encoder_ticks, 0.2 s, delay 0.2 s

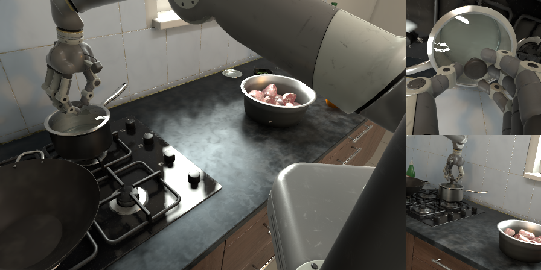R joints -55 65 1 40 -18 81 -117, 487 666 196, -1 15 -99, -84 53 9, 40, tips 0 -29 176, 30 20 176, 0 35 180, -30 20 176. Torso joints 882. Camera -184 291 586, 81 1 -58, 5 -100 4
1422,2789,2058,2504,1844,2964,720,40,0,-29,176,30,20,176,0,35,180,-30,20,176,882

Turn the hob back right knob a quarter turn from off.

1459,2728,2067,2574,1821,2985,621,56,0,-41,176,30,38,178,0,39,179,-30,37,178,882
